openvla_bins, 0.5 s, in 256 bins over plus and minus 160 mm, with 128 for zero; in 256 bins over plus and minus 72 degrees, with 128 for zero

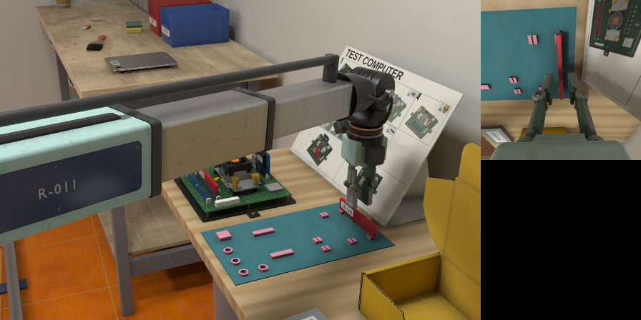R 237 75 1187, 0 91 42, 93 -16 34, 22. Base. Camera 628, -1 -91 -42

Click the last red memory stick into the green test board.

127 142 135 128 128 128 59 128 128 128
